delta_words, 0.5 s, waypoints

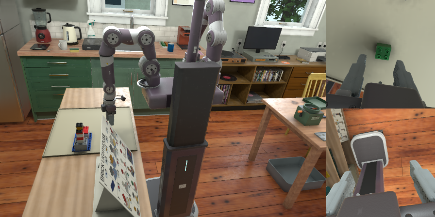R 239 563 1558, 0 100 0, 96 0 28, 94. L -253 777 1164, -1 100 0, -46 0 89, 48. Base. Camera 866, 4 50 87, 100 -8 0

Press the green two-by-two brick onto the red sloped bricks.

R left 1 near 1 L right 3 down 34 away 4 ccw 1 B500500500
